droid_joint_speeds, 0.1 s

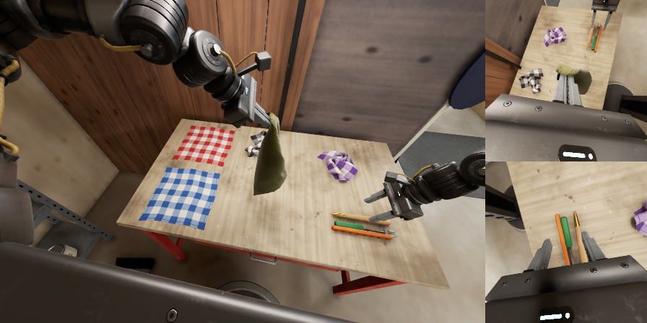R joints 73 62 -86 102 -67 8 38, 465 -358 968, 0 38 -92, 100 0 0, 57. L joints 119 30 -104 120 -41 1 97, 505 26 1245, 28 -60 -75, -95 -9 -28, 2. Torso joints 848. Base. Camera 125 13 1539, 63 12 -77, 18 -98 0

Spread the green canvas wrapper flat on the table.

[-0.03, 0.03, 0.05, 0.12, 0.08, 0.05, 0.09, 0.45, 0.16, 0.00, 0.09, -0.02, 0.02, 0.09, 0.09, 1.00, 0.000, 0.000, 0.000, 0.00]
